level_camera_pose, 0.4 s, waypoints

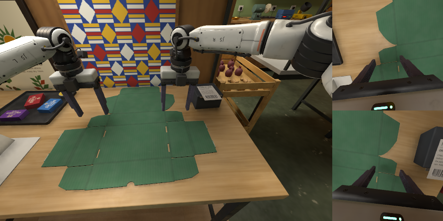R 39 347 435, -5 100 -1, 99 5 10, 90. L -289 346 403, 4 100 0, 99 -4 9, 90. Base. Camera 1183, 0 64 76, 100 0 0
R510587359495600499599505510090 L428587351504600500599496509090 B500500500

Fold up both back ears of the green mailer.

R508598359495600499599505510090 L429598351
